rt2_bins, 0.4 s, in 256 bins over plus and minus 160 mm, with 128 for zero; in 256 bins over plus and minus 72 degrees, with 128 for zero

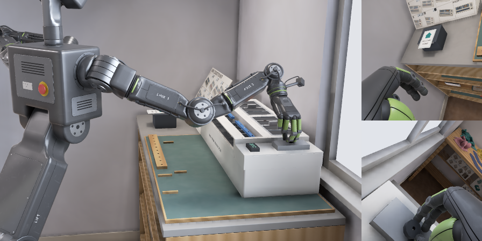R 413 -679 196, -1 0 -100, -56 -83 0, 10, tips 10 36 122, 24 64 125, 5 57 122, -10 43 56, -22 42 51. L 409 251 249, 1 0 -100, -100 1 -1, 47, tips 15 -16 125, 24 -78 126, 6 -78 126, -10 -40 66, -21 -39 59. Base. Camera -948 -1238 639, 78 57 -26, 60 -80 1

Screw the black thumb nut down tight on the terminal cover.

0 128 128 128 128 128 127 255 120 126 130 128 129 129 128 125 127 128 128 128 128 128 128 128 128 128 128 128 128 129 128 128 128 128 128 128 128 128 128 128 128 128 128 128 128 128 128 128
